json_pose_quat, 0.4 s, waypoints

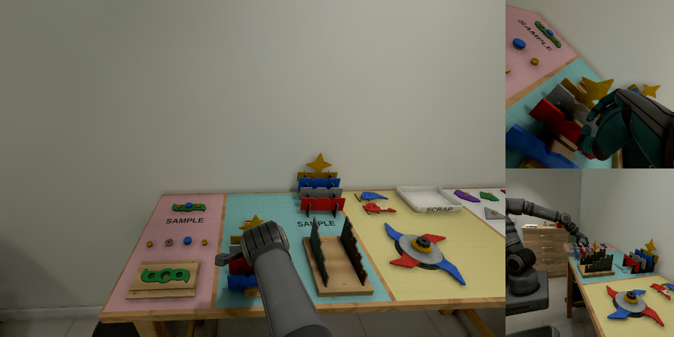R 404 127 67, 9 0 -100, 99 -11 9, 2, tips 15 28 90, 15 50 92, 5 37 62. Base. Camera 29 155 528, 87 -4 -50, -4 -100 0
{"arm": {"position": [0.404, 0.127, 0.067], "rotation": [0.031, 0.744, 0.666, 0.035], "gripper": 0.002, "thumb": [0.015, 0.028, 0.090], "index": [0.015, 0.050, 0.092], "middle": [0.005, 0.037, 0.062]}, "base": [0.000, 0.000, 0.000]}

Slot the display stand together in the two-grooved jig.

{"arm": {"position": [0.404, 0.127, 0.056], "rotation": [0.032, 0.744, 0.666, 0.035], "thumb": [0.015, 0.029, 0.090], "middle": [0.005, 0.036, 0.062]}}
